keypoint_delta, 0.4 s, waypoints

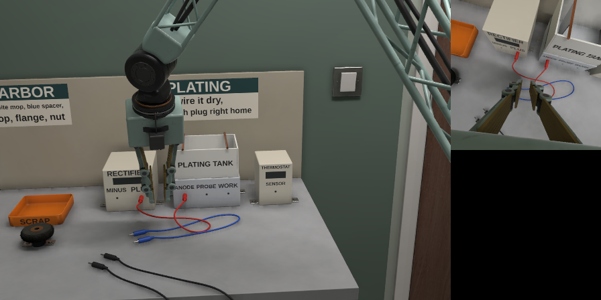R -170 478 1125, -6 95 32, 98 0 18, 24. Base. Camera 584, -1 32 95, 100 2 0

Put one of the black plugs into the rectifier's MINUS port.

R420506360485499488480499505 B500500500
